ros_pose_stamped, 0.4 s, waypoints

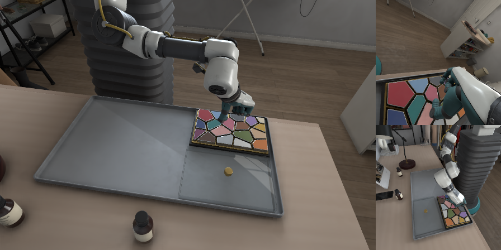R 449 -366 51, 0 -1 -100, 65 76 -1, 26, tips 16 18 107, 16 75 108, 6 44 67, -10 41 58, -22 40 54. Base. Camera 394 -935 544, -11 71 -70, 98 20 5
pose: {position: {x: 0.4485, y: -0.3662, z: 0.0512}, orientation: {x: 0.344, y: 0.939, z: -0.006, w: 0.001}}
gripper: {position: 0.0262}
thumb: {thumb_x: 0.0160, thumb_y: 0.0182, thumb_z: 0.1069}
index: {index_x: 0.0164, index_y: 0.0751, index_z: 0.1077}
middle: {middle_x: 0.0064, middle_y: 0.0436, middle_z: 0.0671}
ring: {ring_x: -0.0101, ring_y: 0.0412, ring_z: 0.0583}
little: {little_x: -0.0216, little_y: 0.0402, little_z: 0.0536}
base: {forward: 0.0000, left: 0.0000, turn_left: 0.000}

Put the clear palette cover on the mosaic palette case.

pose: {position: {x: 0.4478, y: -0.3655, z: 0.0553}, orientation: {x: 0.344, y: 0.939, z: -0.005, w: 0.000}}
gripper: {position: 0.0256}
thumb: {thumb_x: 0.0159, thumb_y: 0.0184, thumb_z: 0.1069}
index: {index_x: 0.0161, index_y: 0.0748, index_z: 0.1076}
middle: {middle_x: 0.0064, middle_y: 0.0438, middle_z: 0.0741}
ring: {ring_x: -0.0100, ring_y: 0.0403, ring_z: 0.0640}
little: {little_x: -0.0213, little_y: 0.0387, little_z: 0.0577}
